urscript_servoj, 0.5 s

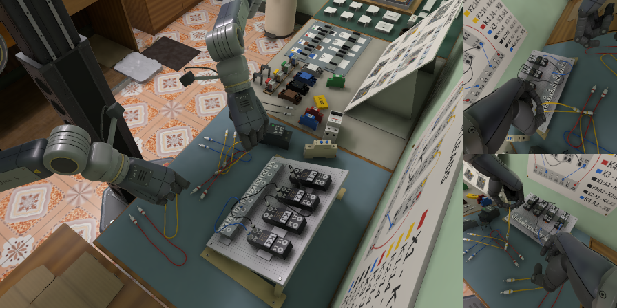R joints 77 49 -101 122 46 -61 37, 399 -110 130, -9 34 -93, 97 26 0, 10, tips 18 30 106, 18 65 108, 6 44 74, -10 41 66, -22 39 60. L joints 44 63 -90 107 43 -64 28, 482 69 141, 6 3 -100, -81 59 -3, 0, tips 18 -40 106, 19 -51 107, 7 -44 67, -10 -41 60, -22 -40 54. Torso joints 614. Base. Camera 746 -315 734, -37 46 -80, 82 58 -5
servoj([1.3393, 0.8597, -1.7640, 2.1277, 0.8092, -1.0640, 0.6456]) # right
rq_move(229) # right
set_thumb([0.018, 0.030, 0.106]) # right
set_index([0.018, 0.065, 0.108]) # right
set_middle([0.006, 0.044, 0.074]) # right
set_ring([-0.010, 0.041, 0.066]) # right
set_little([-0.022, 0.039, 0.060]) # right
servoj([0.7712, 1.0929, -1.5690, 1.8751, 0.7546, -1.1203, 0.4803]) # left
rq_move(255) # left
set_thumb([0.018, -0.040, 0.106]) # left
set_index([0.019, -0.051, 0.107]) # left
set_middle([0.007, -0.044, 0.067]) # left
set_ring([-0.010, -0.041, 0.060]) # left
set_little([-0.022, -0.040, 0.054]) # left
set_torso([0.614])
set_base([0.000, 0.000, 0.0000])

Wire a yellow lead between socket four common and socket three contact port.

servoj([1.3375, 0.8620, -1.7585, 2.1306, 0.8128, -1.0683, 0.6473]) # right
rq_move(230) # right
set_thumb([0.018, 0.029, 0.106]) # right
set_index([0.018, 0.064, 0.108]) # right
set_little([-0.021, 0.039, 0.059]) # right
servoj([0.6878, 1.2529, -1.2564, 1.9512, 1.0262, -1.3534, 0.7564]) # left
set_thumb([0.018, -0.043, 0.105]) # left
set_index([0.020, -0.050, 0.107]) # left
set_middle([0.007, -0.044, 0.068]) # left
set_ring([-0.010, -0.042, 0.059]) # left
set_little([-0.022, -0.040, 0.055]) # left
set_torso([0.612])
set_base([0.000, 0.000, -0.0001])
